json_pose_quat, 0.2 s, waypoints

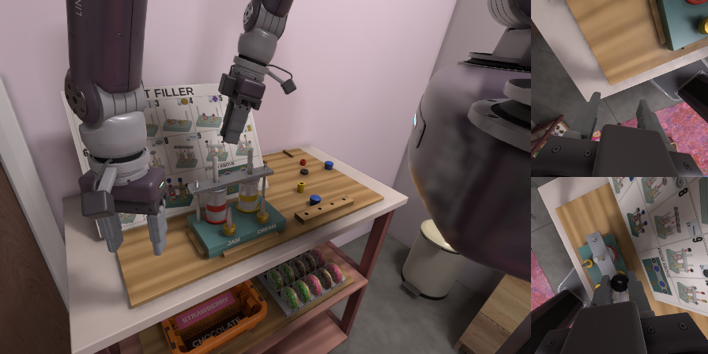R 486 -68 229, 18 22 -96, 80 -60 1, 26. L 463 191 133, 1 0 -100, -87 -50 -1, 57. Base. Camera 148 371 438, 42 -76 -49, -85 -52 7
{"right": {"position": [0.486, -0.068, 0.229], "rotation": [0.061, -0.886, -0.440, -0.130], "gripper": 0.026}, "left": {"position": [0.463, 0.191, 0.133], "rotation": [0.002, -0.866, 0.499, -0.003], "gripper": 0.057}, "base": [0.000, 0.000, 0.000]}

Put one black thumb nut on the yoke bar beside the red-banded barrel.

{"right": {"position": [0.499, -0.015, 0.224], "rotation": [0.060, -0.892, -0.427, -0.134], "gripper": 0.000}}
